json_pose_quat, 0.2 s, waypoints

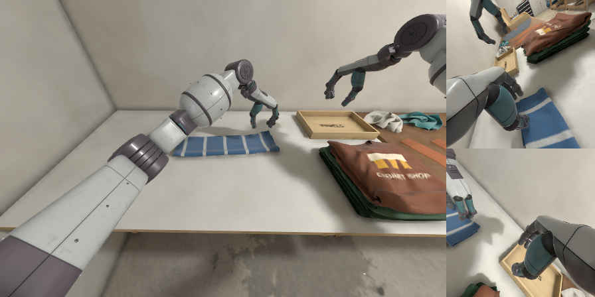R 853 -471 239, 0 0 -100, 94 33 0, 52, tips 21 22 153, 29 94 154, 6 94 155. L 846 -181 117, 1 -3 -100, -15 99 -3, 53, tips 22 -21 153, 30 -95 155, 6 -94 154. Base. Head 0 42. Camera 244 0 505, 74 0 -67, 0 -100 0
{"right": {"position": [0.853, -0.471, 0.239], "rotation": [0.002, 0.579, 0.816, 0.000], "gripper": 0.052, "thumb": [0.021, 0.022, 0.153], "index": [0.029, 0.094, 0.154], "middle": [0.006, 0.094, 0.155]}, "left": {"position": [0.846, -0.181, 0.117], "rotation": [0.003, -0.073, 0.997, -0.016], "gripper": 0.053, "thumb": [0.022, -0.021, 0.153], "index": [0.030, -0.095, 0.155], "middle": [0.006, -0.094, 0.154]}, "base": [0.000, 0.000, 0.000], "head": [0.000, 0.732]}

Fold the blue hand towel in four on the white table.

{"right": {"position": [0.853, -0.472, 0.238], "thumb": [0.022, 0.022, 0.153]}, "left": {"position": [0.846, -0.202, 0.107], "rotation": [0.003, -0.060, 0.998, -0.011], "index": [0.030, -0.094, 0.154]}, "head": [0.002, 0.732]}
